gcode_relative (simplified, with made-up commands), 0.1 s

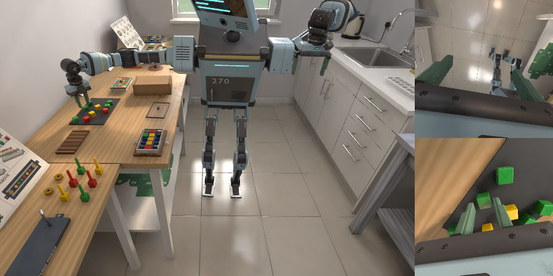R 240 -791 49, -1 0 -100, -82 57 1, 34. L 332 320 299, 0 0 -100, 0 -100 0, 110. Base. Camera 1331 -51 675, -80 -5 -60, -6 100 1

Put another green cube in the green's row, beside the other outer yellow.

T1 G91 G1 X0.3 Y-0.5 Z-2.5 A0.0 B0.0 C0.0 S31.5
